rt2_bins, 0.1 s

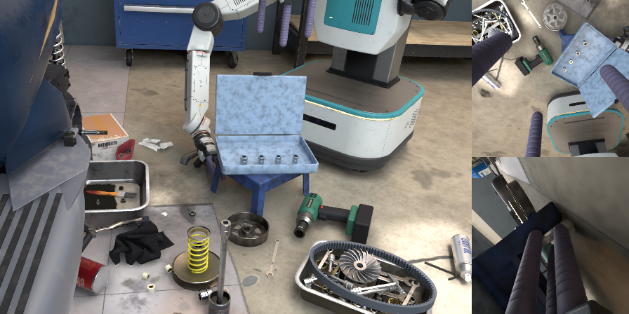R 605 -166 30, 46 79 -40, 14 -51 -85, 18. L 729 85 589, 0 0 -100, 0 -100 0, 116. Camera 1700 626 862, -73 -48 -48, -59 81 7

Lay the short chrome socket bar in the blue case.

0 125 123 132 127 128 129 232 128 128 128 128 128 128 0
